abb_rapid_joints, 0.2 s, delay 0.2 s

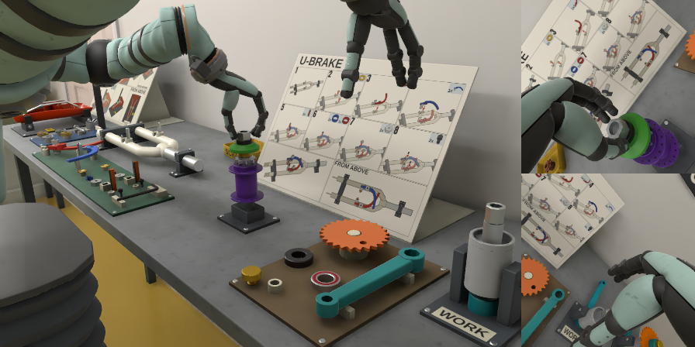R joints 94 107 -72 123 -114 76 -157, 452 -350 1111, 0 0 -100, 100 0 0, 81, tips 13 -10 103, 18 89 104, 3 90 105. L joints 79 29 -58 106 82 -117 112, 490 -26 990, 0 0 -100, -98 17 0, 29, tips 11 -19 104, 20 -60 105, 5 -61 105. Torso joints 241. Base. Camera 8 -720 1203, 56 76 -33, 80 -60 -4
T_ROB_R: MoveAbsJ [93.9,106.8,-71.5,123.3,-113.8,75.6,-157.3], vmax, fine, tool0;
T_ROB_R: g_MoveTo 80.6;
T_ROB_R: Set_thumb [12.6,-10.3,103.3];
T_ROB_R: Set_index [17.8,89.0,104.3];
T_ROB_R: Set_middle [3.4,89.6,105.3];
T_ROB_L: MoveAbsJ [79.1,28.8,-57.6,106.5,82.3,-116.7,111.9], vmax, fine, tool0;
T_ROB_L: g_MoveTo 28.7;
T_ROB_L: Set_thumb [10.6,-19.3,104.4];
T_ROB_L: Set_index [19.9,-60.4,105.3];
T_ROB_L: Set_middle [5.2,-60.7,105.2];
Set_torso [240.7];
Set_base [0.0,0.0,0.0];

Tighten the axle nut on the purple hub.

T_ROB_L: MoveAbsJ [79.2,28.6,-57.7,106.5,82.5,-116.8,112.0], vmax, fine, tool0;
T_ROB_L: g_MoveTo 29.1;
T_ROB_L: Set_thumb [12.4,-18.1,104.6];
T_ROB_L: Set_index [20.0,-60.5,104.9];
T_ROB_L: Set_middle [5.2,-60.8,105.0];
Set_base [-0.2,-0.2,0.0];
